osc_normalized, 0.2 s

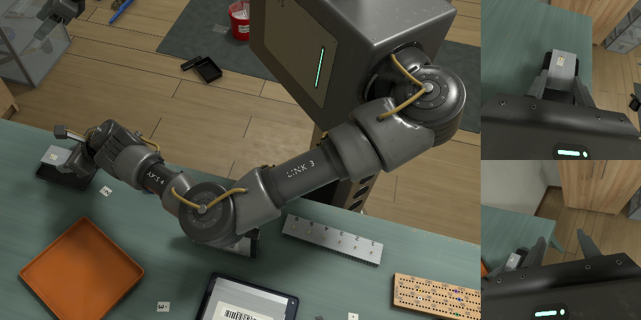R 534 -464 248, 72 -26 -64, -34 -94 0, 61. L 612 -210 61, 51 -57 -64, -75 -67 -1, 49. Base. Camera 535 496 905, -27 -49 -83, -87 50 -1

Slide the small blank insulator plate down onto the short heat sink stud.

[0.000, 0.000, 0.000, 0.000, 0.000, 0.000, -0.11, -0.004, 0.000, -0.036, 0.000, 0.000, 0.000, 0.28, 0.000, 0.000, 0.000]
